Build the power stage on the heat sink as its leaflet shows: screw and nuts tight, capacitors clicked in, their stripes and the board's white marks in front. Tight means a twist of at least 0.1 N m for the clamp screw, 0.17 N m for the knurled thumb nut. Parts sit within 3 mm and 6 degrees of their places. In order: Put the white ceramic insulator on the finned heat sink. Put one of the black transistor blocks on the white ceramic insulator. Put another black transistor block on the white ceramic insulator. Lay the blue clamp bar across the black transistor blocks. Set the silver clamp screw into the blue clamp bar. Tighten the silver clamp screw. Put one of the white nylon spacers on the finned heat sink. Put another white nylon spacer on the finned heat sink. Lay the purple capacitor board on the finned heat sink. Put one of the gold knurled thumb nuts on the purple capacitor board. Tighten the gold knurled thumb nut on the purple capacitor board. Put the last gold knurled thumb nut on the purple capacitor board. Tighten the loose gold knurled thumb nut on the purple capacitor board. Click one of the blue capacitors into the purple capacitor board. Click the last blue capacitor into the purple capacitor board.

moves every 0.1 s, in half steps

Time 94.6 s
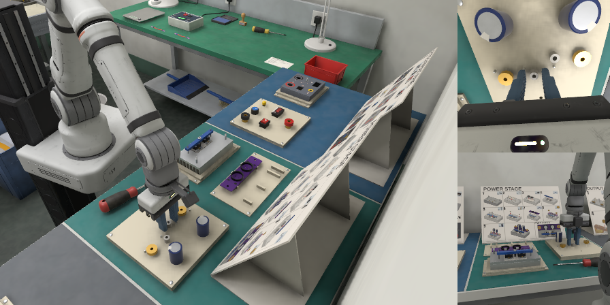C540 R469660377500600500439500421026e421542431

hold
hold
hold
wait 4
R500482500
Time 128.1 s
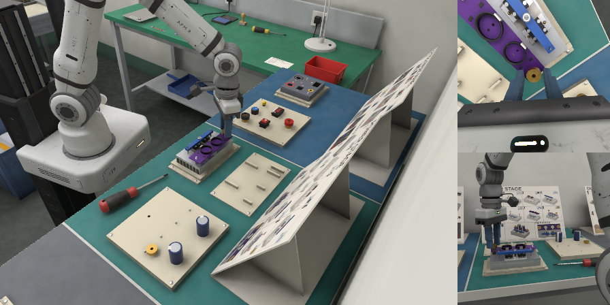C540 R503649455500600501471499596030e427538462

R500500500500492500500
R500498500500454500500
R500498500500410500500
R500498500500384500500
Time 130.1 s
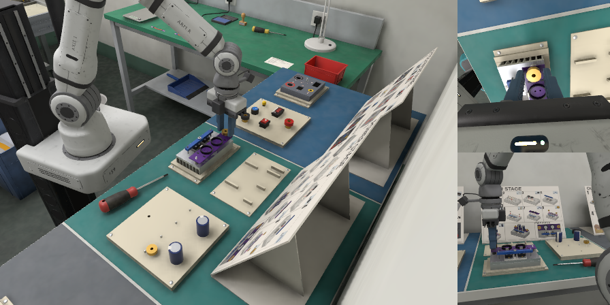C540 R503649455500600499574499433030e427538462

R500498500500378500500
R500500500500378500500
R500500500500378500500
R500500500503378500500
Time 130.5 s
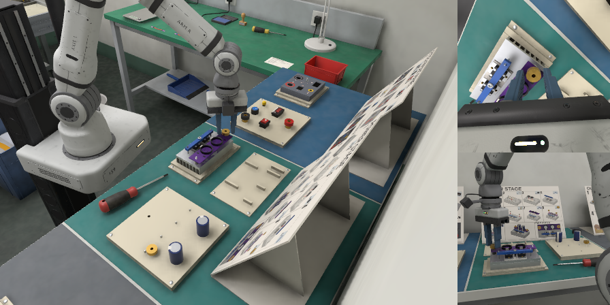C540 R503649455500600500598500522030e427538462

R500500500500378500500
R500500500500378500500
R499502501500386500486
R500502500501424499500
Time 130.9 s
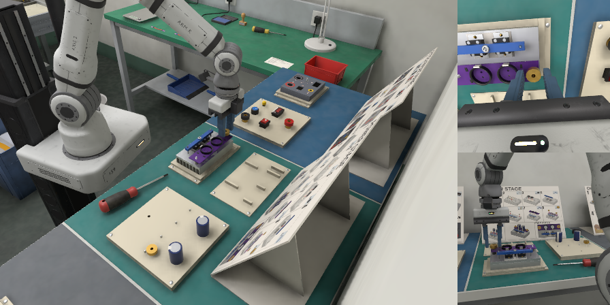C540 R503649455500600500559500581030e427538462

hold
R500498500
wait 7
R500496500
hold
hold
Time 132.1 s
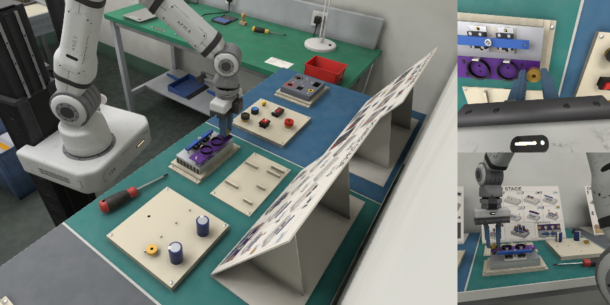C540 R503649455501600500547500588022e427538462

R500496500500546500500
R500496500499594501500
R500496500499620501500
R499496501500622500500
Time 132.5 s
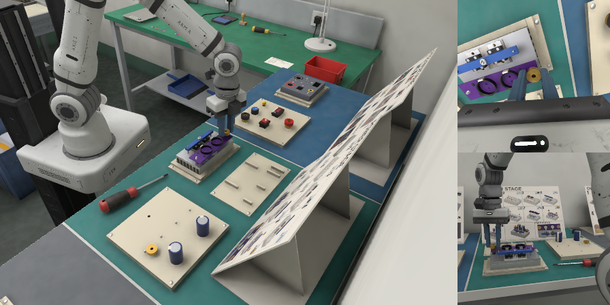C540 R503649455500600500584500554022e427538462

R499496501500622500500
R499496499500622500500
R500498500499622501500
R500498500499622501500
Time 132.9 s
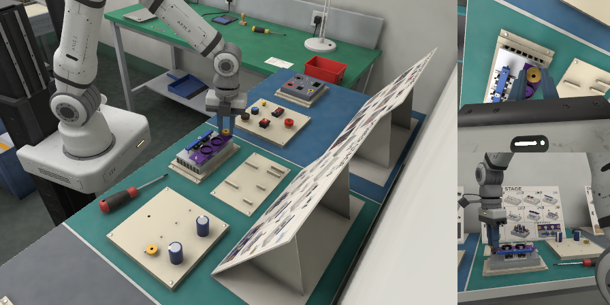C540 R503649455501600500596499473022e427538462

R499498501499622501500
R499496501500622500500
R499496501500622500500
R499496499500622500500
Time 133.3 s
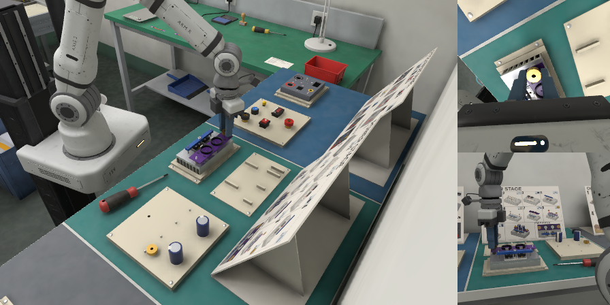C540 R503649455500600500553500415022e427538462

R499498499500622500500
R499498499499624501500
R499496501499624501500
R499496501500622500500
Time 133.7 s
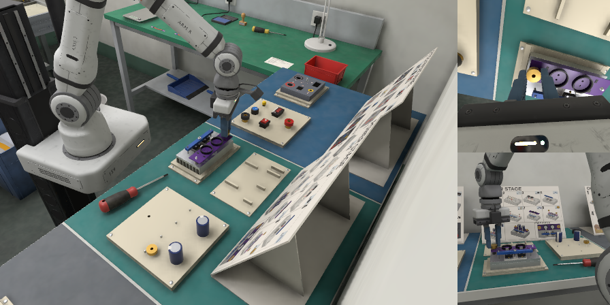C540 R503649455500600500471500404022e427538462

R499496501500622500500
R500496500500622500500
R500498500500622500500
R500496500499622501500
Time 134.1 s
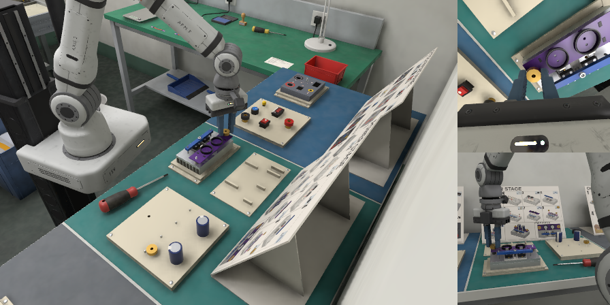C540 R503649455500600500405500467022e427538462

R500496500499622501500
R500496500500622500500
R500496500500622500500
R500496500500622500500
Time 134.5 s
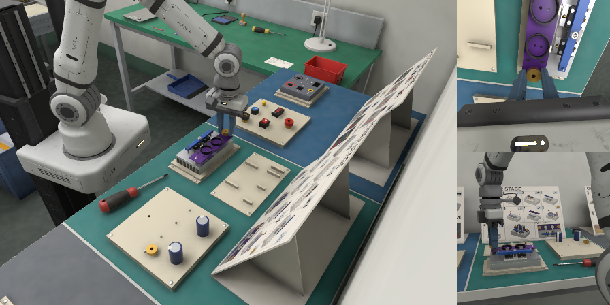C540 R503649455500600500408500540022e427538462

R500498500499622501500
R497498500499616501510
R497496500499576501508
R497496500500532500500
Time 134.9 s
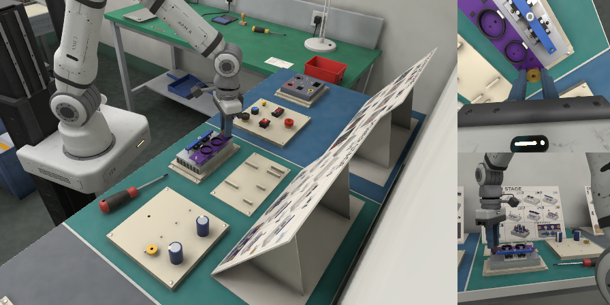C540 R503649455500600500468500595024e427538462

hold
R500500500500492500500
R500500500500452500500
R500498500500410500500
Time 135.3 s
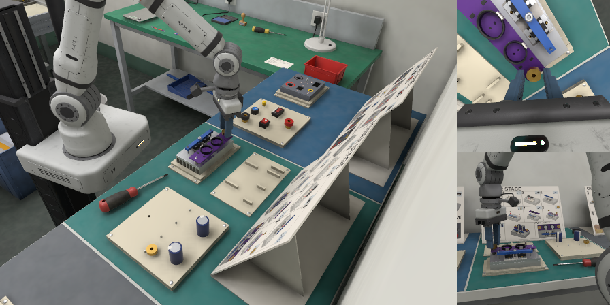C540 R503649455500600500467500594030e427538462

R500496500500384500500
R500498500500378500500
R500500500501378499500
R500500500501378499500
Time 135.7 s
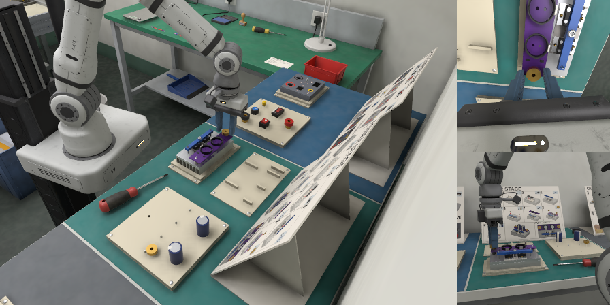C540 R503648455500600500406500534030e427538462

R500498500500378500500
R500500500500378500500
R500500500500378500500
R500500500500378500500
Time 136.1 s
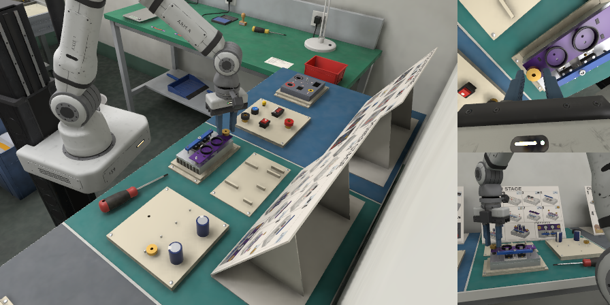C540 R503648455500600500412500452030e427538462

R499498501500378500500
R499500501501378501500
R500500500501378501500
R501500499500378500500
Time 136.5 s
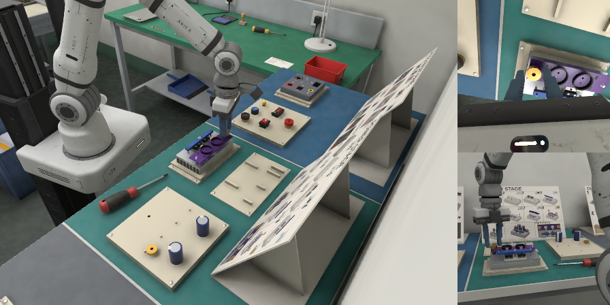C540 R503648455499600500478500402030e427538462

R500498500501378499500
R499500499501378499500
R499500499500378500500
R500500500500376500500
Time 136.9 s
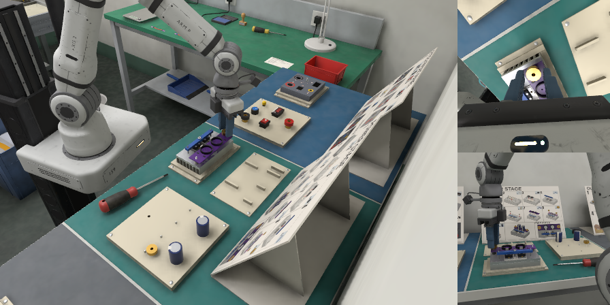C540 R503648454500600500558500419030e426538462

R500498503500376500500
R500500500500378500500
R500500500501378499500
R500500500501378499500
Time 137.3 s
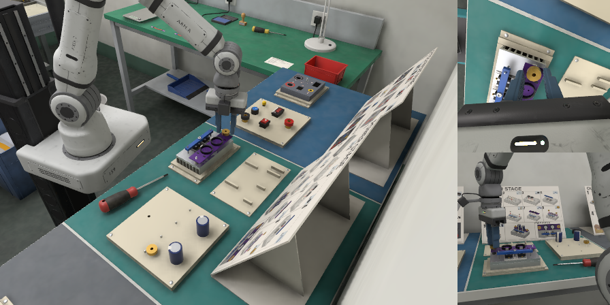C540 R503648455500600500600500490030e426538462

R500500500500378500500
R500500500500378500500
R500500500500378500500
R500500500501386499486
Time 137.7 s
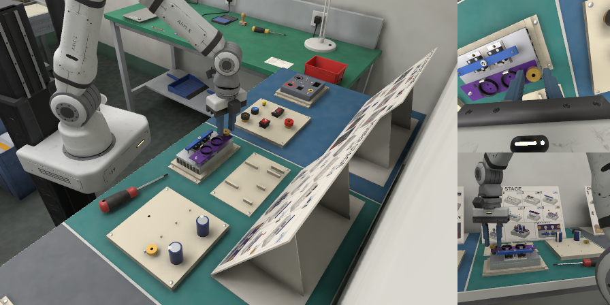C540 R503648455500600500573500568030e427538462

R500500500501424499500
hold
hold
hold
hold
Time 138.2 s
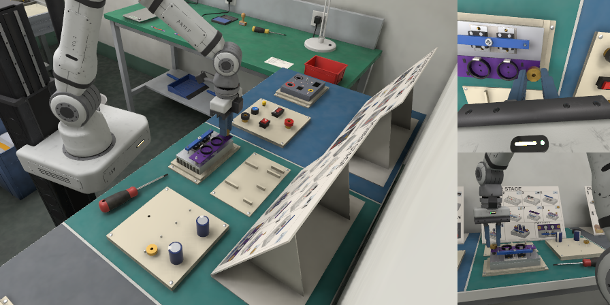C540 R503648455500600500547499588022e426538462

hold
hold
R500502500
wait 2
R499504499499546501500
R499504499499594501500
R499506499499620501500
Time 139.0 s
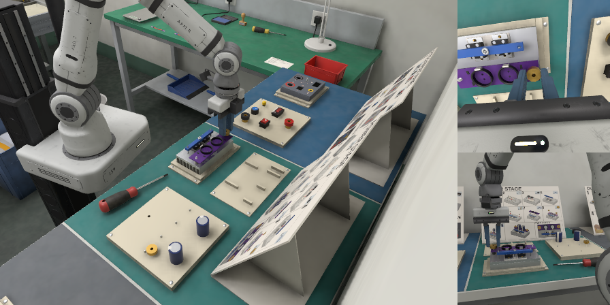C540 R503648455500600500571500571022e427538462

R499506499500622500500
R499506499499624501500
R499506499499624501500
R499504499499624501500
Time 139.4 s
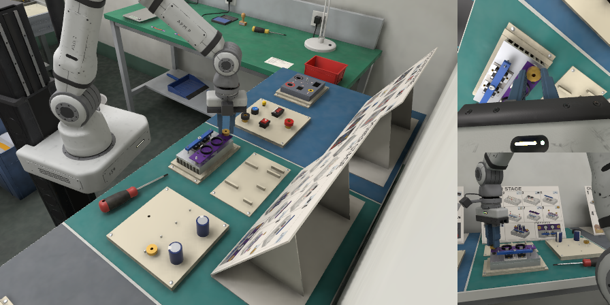C540 R503648455500600500600500505022e427538462

R499504499500624500500
R499504499499624501500
R499504499499624501500
R499504499499624501500
